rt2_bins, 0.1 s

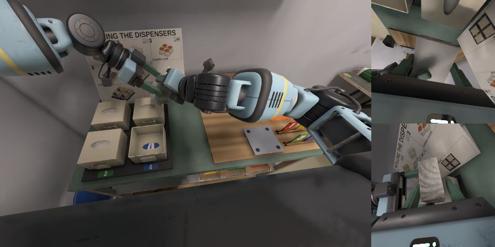R 541 3 1032, 77 46 -45, 0 -70 -71, 62. L 554 32 1030, 0 -70 -72, 100 1 -1, 87. Base. Head -8 55. Camera 185 -10 1302, 57 -8 -82, -14 -99 0

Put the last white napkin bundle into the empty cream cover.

0 119 123 133 128 128 128 112 128 128 128 128 128 128 75 128 128 128 128 128
